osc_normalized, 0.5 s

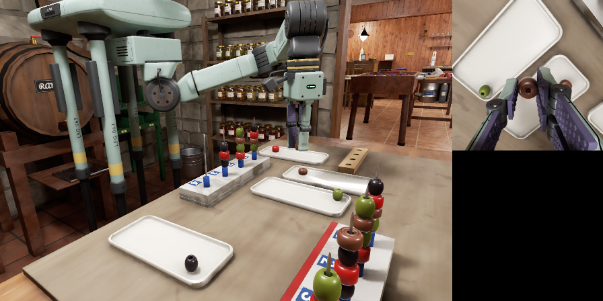R 730 -79 125, 1 0 -100, -69 72 -1, 21. Base. Camera 942 -661 291, -55 78 -29, 82 57 -3

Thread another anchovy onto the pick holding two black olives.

[-0.599, -0.327, 0.315, 0.000, 0.000, 0.000, 0.69, 0.000, 0.000, 0.000]
